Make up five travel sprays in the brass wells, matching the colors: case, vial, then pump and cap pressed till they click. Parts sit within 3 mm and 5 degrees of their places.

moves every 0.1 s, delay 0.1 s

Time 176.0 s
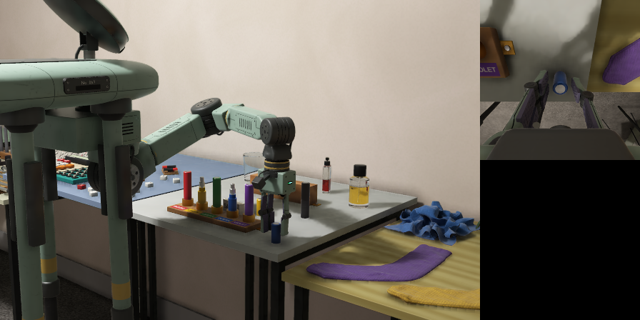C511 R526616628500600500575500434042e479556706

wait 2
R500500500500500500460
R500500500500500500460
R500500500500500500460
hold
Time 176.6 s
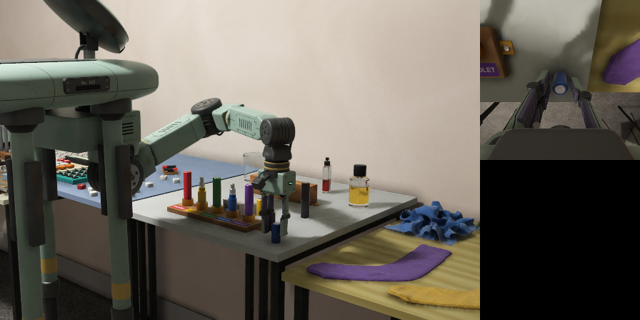C511 R526616628500600500575500434033e479556706

hold
hold
hold
hold
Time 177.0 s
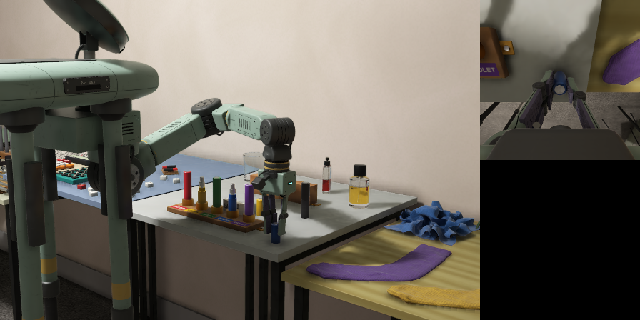C511 R526616628500600500575500434023e479556706

R500495500
R500485500
R498472503
R495459508
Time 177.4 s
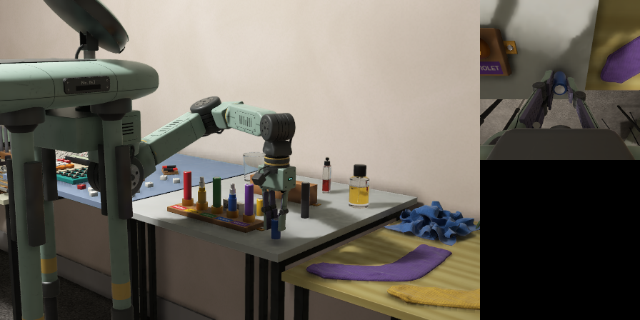C511 R526612629500600500575500434022e479554706

R490453516
R484455525
R479461533
R476469538
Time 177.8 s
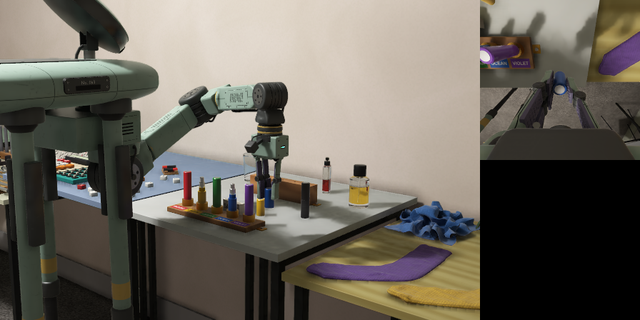C511 R520592637501600500575499434022e471548709

R473475542
R471481544
R470486547
R470490547
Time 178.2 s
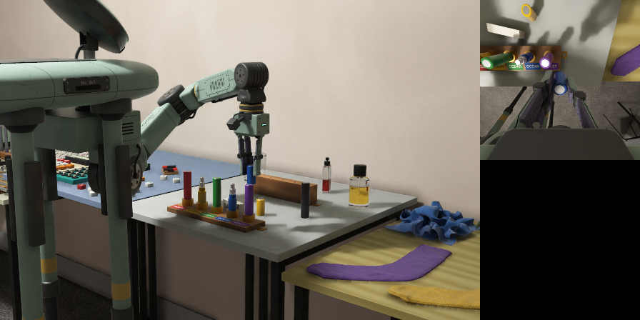C511 R508582655501600499575499434022e454548719

R474497542e456506516
R479507533e456499510
R485513522e468502507
R493515510e486506504
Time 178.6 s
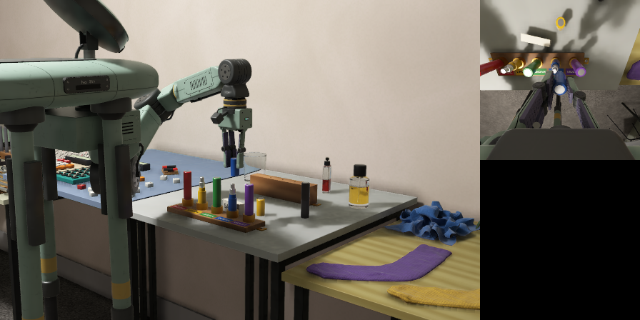C511 R498582671500600500575499434022e435551726

R499511503
R501505500
hold
R500500500
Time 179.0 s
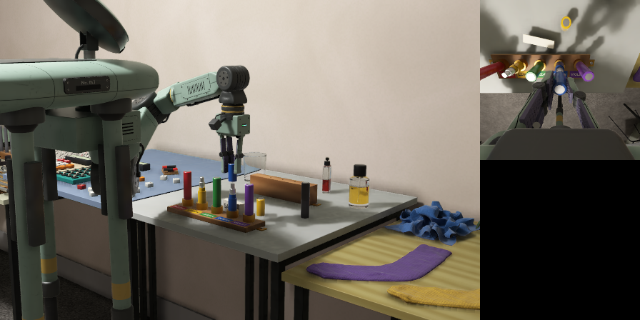C511 R497586672500600500575500434022e431553728

hold
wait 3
R500505500
R500510500
R500515500
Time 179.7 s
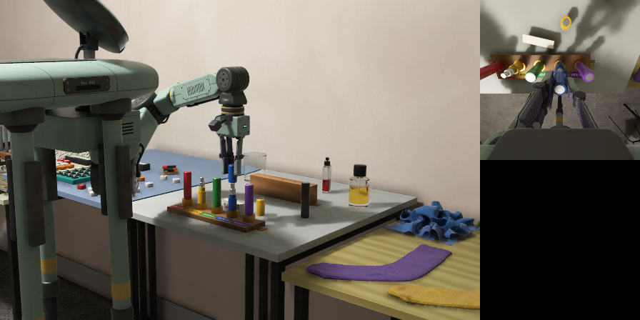C511 R497587672500600500575500434022e431553728

R500518500
R500517500
R500514500
R499512500
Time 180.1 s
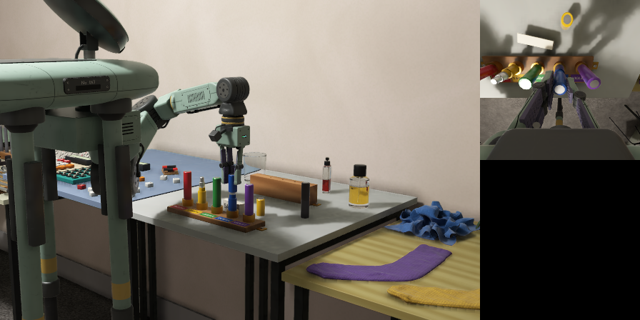C511 R497594672500600500575500434022e431556729

R500511500
hold
R500502500
hold
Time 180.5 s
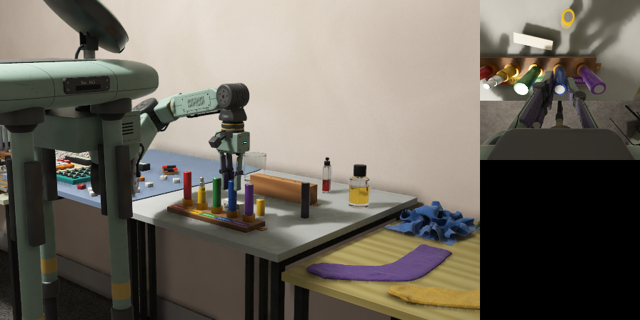C511 R497598672500600500575500434022e431559730

hold
R500501500500500500510
hold
hold
hold
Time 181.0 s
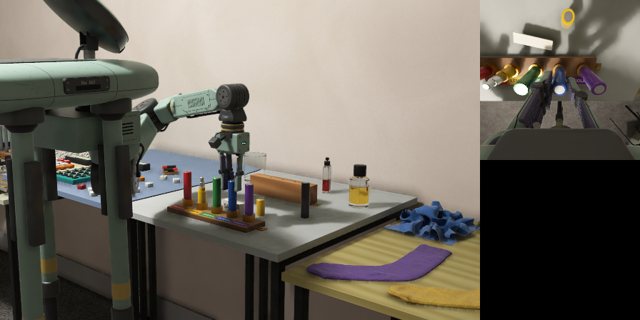C511 R497598672500600500575500434031e431559730

R500498500
R500492500
R500485500
R500483500
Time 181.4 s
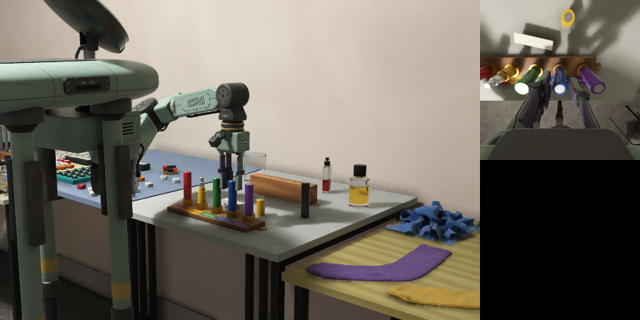C511 R497597672500600500575500434033e431558730

R500484500
R500491500
hold
hold
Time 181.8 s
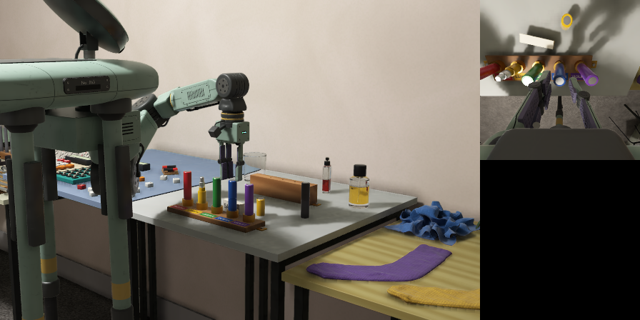C511 R497591672500600500575500434033e431555729

hold
R500500500500500500476
hold
hold
hold
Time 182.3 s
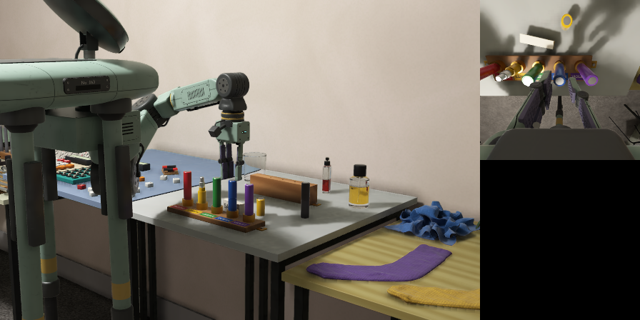C511 R497591672500600500575500434026e431555729

hold
hold
R500502500
R500506500
